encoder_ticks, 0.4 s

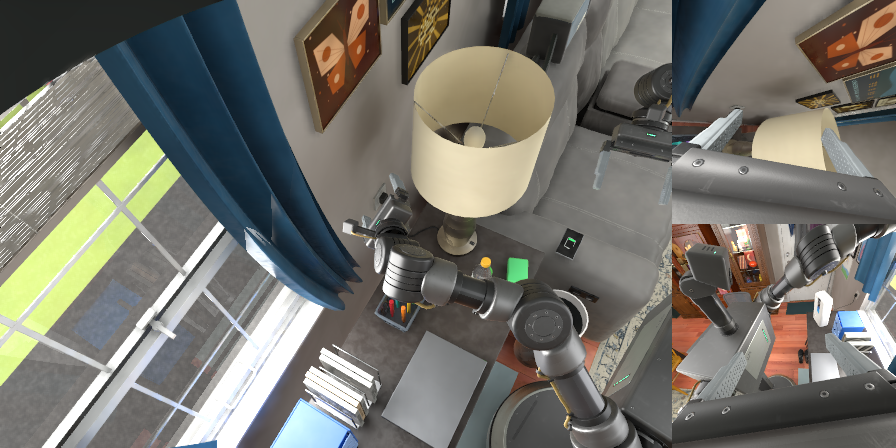R joints 119 46 -47 103 -63 65 -82, 338 -154 1604, -27 84 -47, 94 34 6, 110. L joints 135 -17 124 55 79 -17 73, 753 107 1535, 67 -61 -43, -17 -69 71, 110. Torso joints 876. Camera 356 563 2491, 40 -32 -86, -77 -63 -12
3405,2574,1509,3215,1327,2788,1120,110,3586,1856,3457,2674,2945,1860,2883,110,876

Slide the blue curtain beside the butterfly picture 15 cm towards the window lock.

3405,2574,1509,3214,1327,2789,1119,110,3586,1856,3457,2673,2944,1860,2883,110,876
